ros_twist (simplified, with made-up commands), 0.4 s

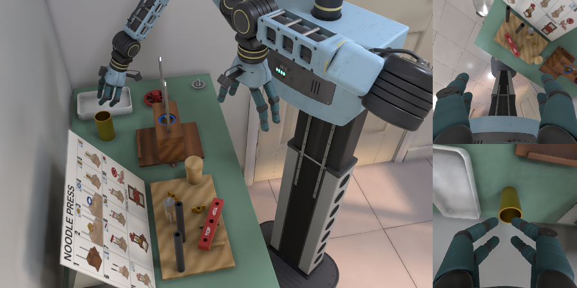R 309 -622 157, 40 -20 -89, 42 91 -2, 20, tips 18 -18 131, 19 18 131, -19 18 131, -19 -18 131. L 280 -12 473, 0 0 -100, 0 -100 0, 112, tips 19 66 131, 19 -66 131, -19 -66 131, -19 66 131. Base. Camera 841 454 1083, -50 -50 -71, -71 70 1

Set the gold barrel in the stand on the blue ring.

right_twist: {linear: {x: 0.024, y: 0.003, z: -0.036}, angular: {x: 0.21, y: 0.45, z: 0.18}}
right_gripper: {position: 0.039}
right_thumb: {thumb_x: 0.000, thumb_y: -0.014, thumb_z: 0.000}
right_index: {index_x: 0.000, index_y: 0.016, index_z: 0.000}
right_middle: {middle_x: 0.000, middle_y: 0.016, middle_z: 0.000}
right_ring: {ring_x: 0.000, ring_y: -0.015, ring_z: 0.000}
left_twist: {linear: {x: 0.007, y: -0.003, z: -0.001}, angular: {x: 0.00, y: 0.01, z: 0.00}}
left_gripper: {position: 0.112}
left_thumb: {thumb_x: 0.000, thumb_y: 0.000, thumb_z: 0.000}
left_index: {index_x: 0.000, index_y: 0.000, index_z: 0.000}
left_middle: {middle_x: 0.000, middle_y: 0.000, middle_z: 0.000}
left_ring: {ring_x: 0.000, ring_y: 0.000, ring_z: 0.000}
cmd_vel: {linear: {x: 0.002, y: -0.001}, angular: {z: 0.000}}
